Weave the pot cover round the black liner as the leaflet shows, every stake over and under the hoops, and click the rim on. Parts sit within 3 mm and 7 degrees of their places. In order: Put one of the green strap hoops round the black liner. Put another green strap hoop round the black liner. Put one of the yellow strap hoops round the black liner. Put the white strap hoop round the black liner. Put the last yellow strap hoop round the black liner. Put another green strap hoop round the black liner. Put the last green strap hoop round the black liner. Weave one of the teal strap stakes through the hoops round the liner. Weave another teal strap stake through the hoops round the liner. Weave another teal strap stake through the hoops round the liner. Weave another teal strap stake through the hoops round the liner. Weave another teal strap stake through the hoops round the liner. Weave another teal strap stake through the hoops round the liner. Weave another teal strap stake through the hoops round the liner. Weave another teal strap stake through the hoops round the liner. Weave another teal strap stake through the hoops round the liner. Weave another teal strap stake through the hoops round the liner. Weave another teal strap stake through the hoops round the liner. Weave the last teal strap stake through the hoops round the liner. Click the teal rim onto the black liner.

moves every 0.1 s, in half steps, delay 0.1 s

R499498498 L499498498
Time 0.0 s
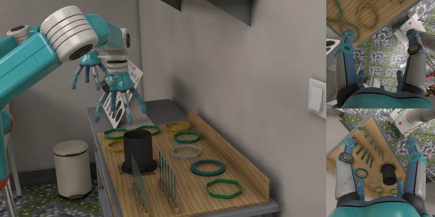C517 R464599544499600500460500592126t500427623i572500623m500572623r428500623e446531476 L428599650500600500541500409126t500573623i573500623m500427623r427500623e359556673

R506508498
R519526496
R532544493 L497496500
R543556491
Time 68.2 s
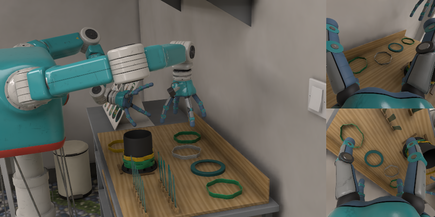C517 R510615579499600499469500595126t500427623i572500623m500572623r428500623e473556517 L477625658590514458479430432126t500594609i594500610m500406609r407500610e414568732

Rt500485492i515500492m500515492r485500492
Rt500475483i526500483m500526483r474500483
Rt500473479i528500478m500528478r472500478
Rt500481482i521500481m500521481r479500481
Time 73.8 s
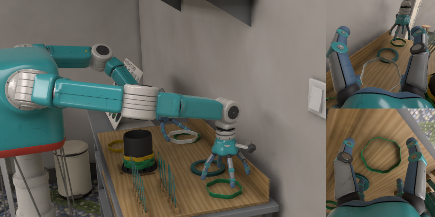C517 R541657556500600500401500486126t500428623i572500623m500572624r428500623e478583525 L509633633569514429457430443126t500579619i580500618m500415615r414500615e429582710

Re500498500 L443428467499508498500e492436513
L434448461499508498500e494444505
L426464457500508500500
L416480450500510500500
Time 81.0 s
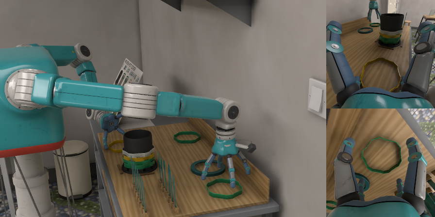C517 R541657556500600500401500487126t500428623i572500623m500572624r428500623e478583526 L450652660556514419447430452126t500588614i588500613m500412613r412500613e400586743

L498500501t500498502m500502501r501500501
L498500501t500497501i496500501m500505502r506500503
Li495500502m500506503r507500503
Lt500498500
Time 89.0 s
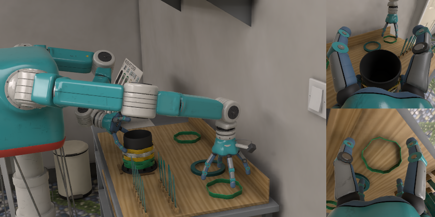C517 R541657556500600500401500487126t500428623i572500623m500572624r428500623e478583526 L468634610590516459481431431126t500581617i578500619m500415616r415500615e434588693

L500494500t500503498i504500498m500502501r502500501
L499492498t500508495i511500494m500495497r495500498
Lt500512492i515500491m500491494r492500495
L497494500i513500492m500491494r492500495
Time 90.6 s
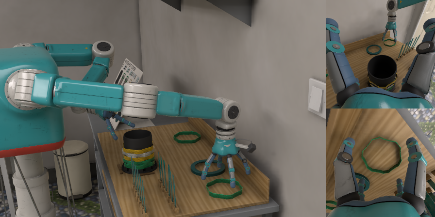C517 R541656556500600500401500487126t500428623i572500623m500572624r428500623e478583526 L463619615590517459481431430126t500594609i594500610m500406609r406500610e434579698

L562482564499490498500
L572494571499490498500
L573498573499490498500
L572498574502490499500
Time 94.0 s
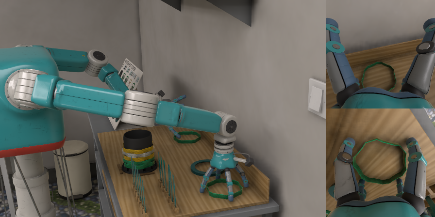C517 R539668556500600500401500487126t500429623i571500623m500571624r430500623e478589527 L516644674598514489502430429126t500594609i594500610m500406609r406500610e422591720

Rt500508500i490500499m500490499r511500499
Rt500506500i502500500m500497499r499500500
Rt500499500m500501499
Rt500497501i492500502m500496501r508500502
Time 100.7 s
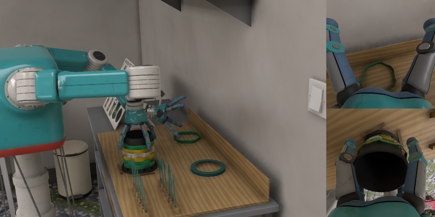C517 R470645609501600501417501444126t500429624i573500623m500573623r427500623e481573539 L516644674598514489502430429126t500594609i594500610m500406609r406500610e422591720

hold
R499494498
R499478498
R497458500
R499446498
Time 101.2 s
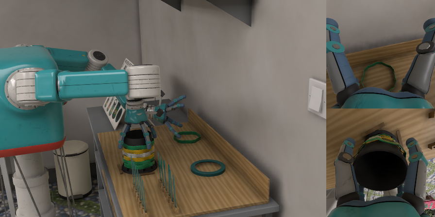C517 R470642609501600502417501444126t500428623i572500623m500573623r428500623e481571539 L516644674598514489502430429126t500594609i594500610m500406609r406500610e422591720

R500444493
R507456472500504500500
R515470449500510500500
R521480425498514501500
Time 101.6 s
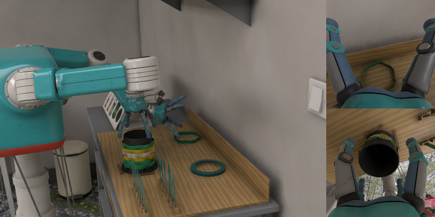C517 R471632605501600502416502446126t500428623i572500623m500573623r428500623e479565532 L516644675598514489502430429126t500594609i594500610m500406609r406500610e422591720

R525484412498516501500
R528484407500518500500
R528484407500518500500
R527484405498516501500e455482416
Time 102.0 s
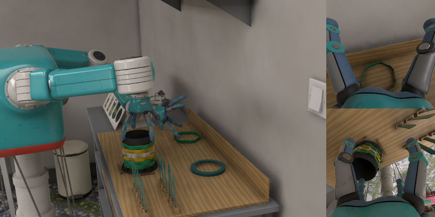C517 R476630589501600501411501455126t500428623i572500623m500573623r428500623e474563517 L516644674598514489502430429126t500594609i594500610m500406609r406500610e422591720

R527486405498516501500e450478422
R528484407498518501500
R527484408497518500500
R526486414499516498500
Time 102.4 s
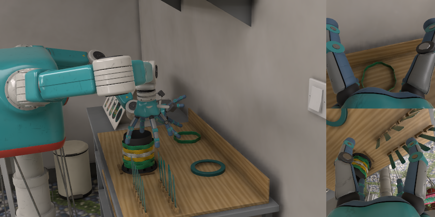C517 R483626565500600501405500469126t500428623i572500623m500573623r428500623e460559495 L516644674598514489502430429126t500594609i594500610m500406609r406500610e422591720

R523490423500514500500
R513502451
R506514478500504500500
R502512493
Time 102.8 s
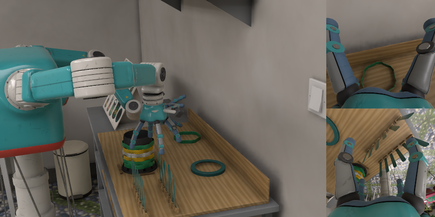C517 R487626552500600500403500477126t500428623i572500623m500573623r428500623e454558489 L516644674598514489502430429126t500594609i594500610m500406609r406500610e422591720

hold
hold
hold
hold
hold
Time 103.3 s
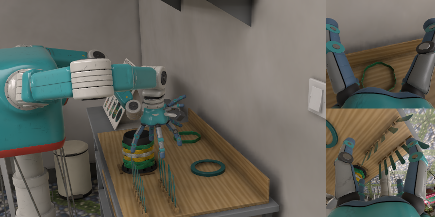C517 R487627551500600500402500478126t500428623i572500623m500573623r428500623e453558489 L516644674598514489502430429126t500594609i594500610m500406609r406500610e422591720

R497496502
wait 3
Ri502500500r498500499
Ri508500497r492500497
Ri514500493r486500493
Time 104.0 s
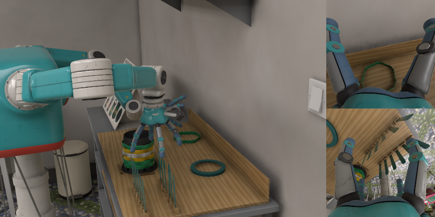C517 R487627551500600500402500478126t500428623i572500623m500573623r428500623e453558489 L516644674598514489502430429126t500594609i594500610m500406609r406500610e422591720

Ri515500492r480500488
Ri517500488
Ri511500492r489500492
Ri507500494r493500495
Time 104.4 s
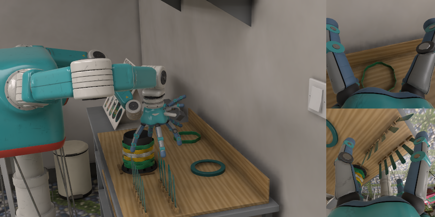C517 R487627551500600500402500478126t500428623i589500615m500573623r410500614e453558489 L516644674598514489502430429126t500594609i594500610m500406609r406500610e422591720

Ri506500495
hold
Rt500508500i503500497m500492500 L498504501t500498501i501500499m500501501
Rt500512500m500488500 L499520506t500494504i494500504m500508506r507500505
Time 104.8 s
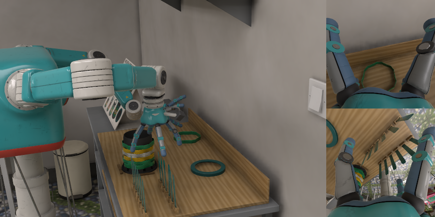C517 R487627551500600500402500478126t500428623i595500610m500573623r405500609e453558489 L516644674598514489502430429126t500594609i594500610m500406609r406500610e422591720

Rt500511500m500489500 L500530507t500497502i498500501m500503502r502500501
Rt500509499m500490499 L501530504t500496503i495500504m500507505r505500504
Rt500506500m500489500 L503520500t500488507i483500509m500518509r516500509
R499498498t500505500m500489500 L509508498t500498501i497500501m500502501r502500501
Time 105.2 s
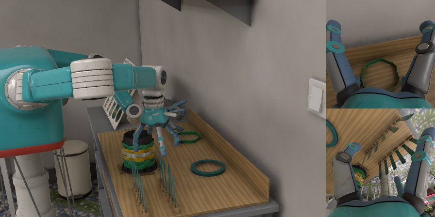C517 R487627551500600500402500478106t500440623i593500611m500560624r405500610e453558489 L516650676598514489502430429126t500590612i591500612m500410613r409500612e421596719

Rt500505500m500488500 L510500500t500504497i503500497m500495496r497500497
Rt500506500m500489500 L504498499t500508495i509500494m500491494r493500495
Rt500507500m500489500 Lm500493495r495500496
Rt500508500m500488500 Lm500497498r498500498
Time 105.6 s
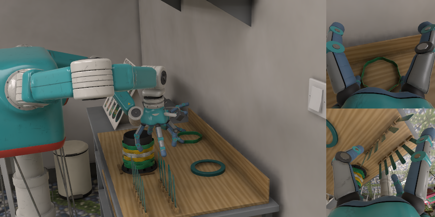C517 R487627551500600500402500478086t500447623i593500611m500547623r405500610e453558489 L518652676598514489502430429126t500589612i589500613m500411613r410500612e422598717

Rt500508500m500488500 Lm500500499
Rt500508500m500488500 Lm500501500r501500500
Rt500508500m500487500
Rt500512500m500487500
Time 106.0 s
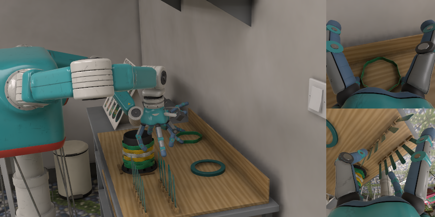C517 R487627551500600500402500478064t500456623i593500611m500534624r405500610e453558489 L518652676598514489502430429126t500591611i591500611m500410612r410500612e422598717

Rt500512500m500487500 Lm500498499
Rt500512500m500488500
Rt500513500m500494500 Lr498500499
Rt500513500m500495499
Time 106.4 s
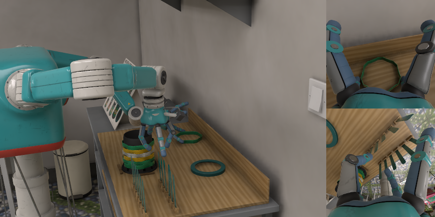C517 R487627551500600500402500478037t500470623i593500611m500520624r405500610e453558489 L518652676598514489502430429126t500591611i591500611m500410612r411500612e422598717

Rt500508500m500497499 Lt500496504i495500504m500505504r505500504
Rt500505497i502500498m500488495r500500499 L499500498t500490508r505500504
Rt500504500i503500497m500499500r499500499 L499502498t500495504i495500504
Rt500508497i502500498m500491496r499500499 Lt500493504i493500504m500506504r506500504
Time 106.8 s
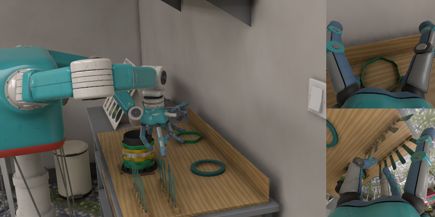C517 R487627551500600500402500478019t500481623i593500612m500514623r405500610e453558489 L518652676598514489502430429126t500588614i588500614m500412614r413500614e422598717

Rt500514494i501500500m500485490r501500500 L497500500t500498501i496500502m500504502r503500502
Rt500500501i502500498m500504502r497500497 Lt500496502i494500503m500507503r506500503
Ri503500497 Lt500497502i496500502m500506503
Ri504500496m500512506r498500498
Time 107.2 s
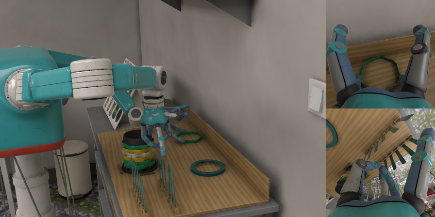C517 R487627551500600500402500478000t500491619i592500612m500503617r408500613e453558489 L518652676598514489502430429126t500582618i582500617m500415616r415500616e422598717

Rr498500498
hold
Rr495500496 L500492500
L499474498
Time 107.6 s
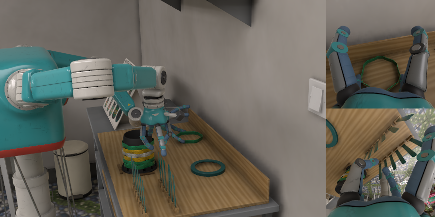C517 R487627551500600500402500478017t500485623i596500608m500515623r409500613e453558489 L518652676598514489502430429126t500579619i580500618m500416616r416500616e422598717

L491454492
Rr497500497 L476444468500504500500
L460442445500508500500e506456508
L450442432500510497500r505500503e505456506
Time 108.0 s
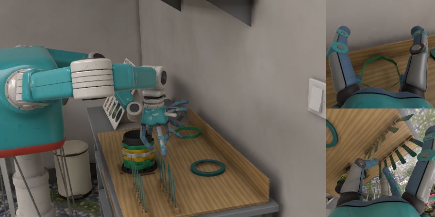C517 R487627551500600500402500478017t500484623i596500608m500515623r405500609e453558489 L516645673598515487501430429126t500579619i579500618m500416616r416500616e422592720

Rr497500498 L448444429500510497500e507460500
L447444428500510500500e508464497
Rr497500497 L448442426500510500500e508466494
Rr499500499 L448444426500510500500e512466486
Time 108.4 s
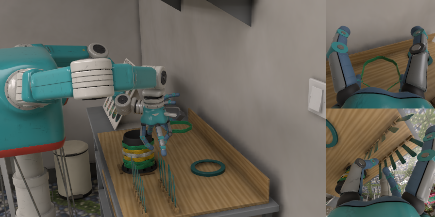C517 R487627551500600500402500478017t500484623i596500608m500515623r405500609e453558489 L504633657597514480496430429126t500579619i579500618m500416616r416500616e424583720

L447444428500512500500
L447444428500512500500
L448446426500510500500
L447448425500510500500
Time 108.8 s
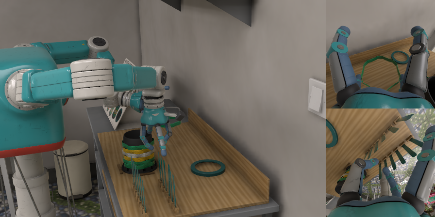C517 R487627551500600500402500478017t500484623i596500608m500515623r403500608e453558489 L493621642595514472490430429126t500579619i579500618m500416616r416500616e426575717

L444454424499512498500
L444472424499512498500
L443490423500510500500
L447504425500510500500
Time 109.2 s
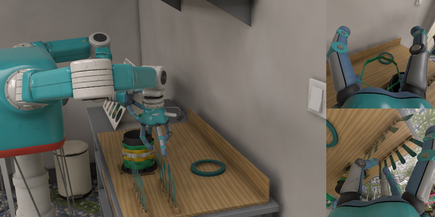C517 R487627551500600500402500478017t500484623i596500608m500515623r404500608e453558489 L480612625592514464484430431126t500579619i579500618m500416616r416500616e430571709

L450514432500510500500
L466520453500508500500
L481520474
hold
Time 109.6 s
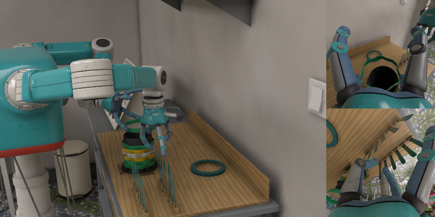C517 R487627551500600500402500478017t500484623i596500608m500515623r404500608e453558489 L470615611590514458479430432126t500579619i579500618m500416616r416500616e434576698

L496500498
L497498500
hold
hold
